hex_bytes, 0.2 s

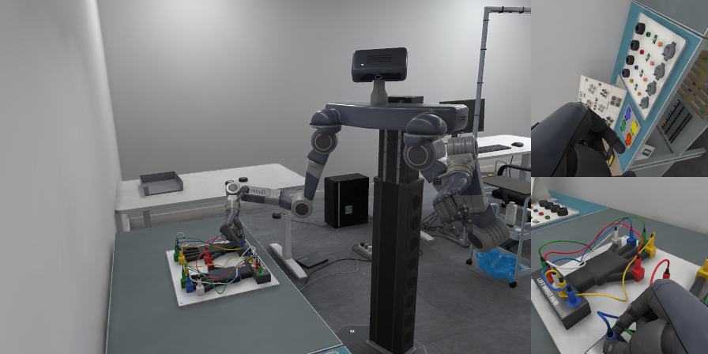R -125 625 1415, 47 78 -41, -65 0 -76, 0, tips 18 37 125, 16 56 126, 7 45 63, -10 43 56, -22 42 51. L 460 376 870, 23 77 -60, 93 0 36, 11, tips 15 -28 124, 15 -66 126, 6 -43 74, -10 -40 66, -22 -39 60. Base. Camera 1451, -1 25 97, 100 4 0

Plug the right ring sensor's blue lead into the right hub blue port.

7D87F581B80C7F9814FFF800800800800800800800800800800800800800800800800800800800800800E1D800800800800800800800800800800800800800800800800800800
